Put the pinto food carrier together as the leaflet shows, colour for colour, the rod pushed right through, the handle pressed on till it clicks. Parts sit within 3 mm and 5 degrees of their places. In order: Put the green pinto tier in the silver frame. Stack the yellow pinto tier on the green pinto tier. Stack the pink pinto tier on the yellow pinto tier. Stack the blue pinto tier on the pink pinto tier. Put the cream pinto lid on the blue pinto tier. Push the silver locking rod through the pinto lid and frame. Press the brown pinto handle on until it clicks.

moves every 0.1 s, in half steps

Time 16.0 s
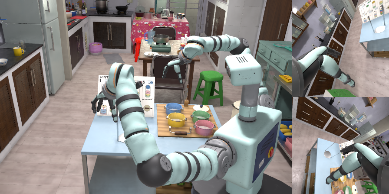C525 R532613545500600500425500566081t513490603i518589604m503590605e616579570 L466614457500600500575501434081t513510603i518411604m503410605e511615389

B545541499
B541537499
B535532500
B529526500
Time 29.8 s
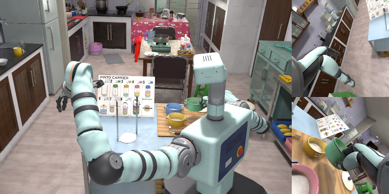C525 R598703649474594524432465564000t513534603i518544605m505545605e662684563 L438614458499600500575501434081t513510603i518411604m503410605e479615388

R416440459501490502500e492486524
R416440459501490502500e486488530
R418440458501490502500
R419438459502492503500
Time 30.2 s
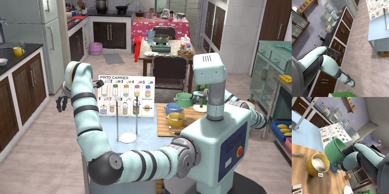C525 R579691640473593523428464560000t513534603i518544605m505545605e660680570 L438614458499600500575500434081t513510603i518411604m503410605e479615389

R419438459502492503500
R421438458501490502500
R421438458499490503500e463468550
R421438458499490503500e454468551
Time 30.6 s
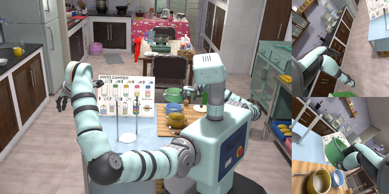C525 R561678632471593522425463555000t513534603i518544605m505545605e653673581 L438614458499600500575501434081t513510603i518411604m503410605e479615389

R419438459501490502500
R417440461501492502500
R416442462502492503500
R414442463502490503500e425470546
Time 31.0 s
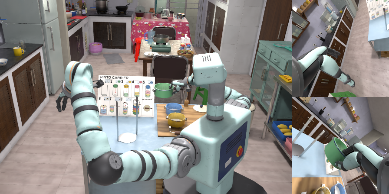C525 R542666623469593521422463550000t513534603i518545605m505545605e641663592 L438614458499600500575501434081t513510603i518411604m503410605e479615388

R411448469499488503500e413482542
R407458474499488503500e404492536
R407472474502490503500t504530482e402504525
R412484471502490503500
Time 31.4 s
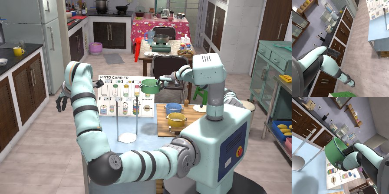C525 R522658618467593519418462544000t513534603i518544605m505545605e621661600 L437614458499600500575501434081t513510603i518411604m503410605e479615389

R417492468502490503500
R421496466501492502500
R423496466501492502500
R425496465502492503500
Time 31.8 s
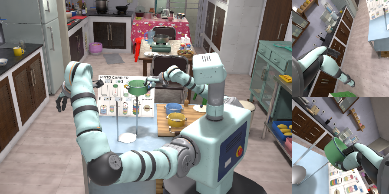C525 R504658611466593517416462539000t512534603i518544605m505545605e603662601 L437614457499600500575501434081t513510603i518411604m503410605e479615388

R429500467500492504500
R438508474499492503500
R462522482
R485532491501498502500
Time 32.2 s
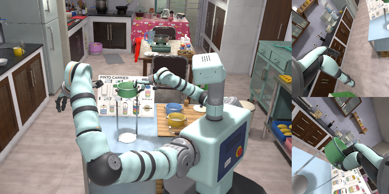C525 R491660605465592516415461535000t512534603i518544605m505545605e591664599 L437614457500600500575500434081t513510603i518411604m503410605e479615388

R499522498m498481487
hold
hold
hold
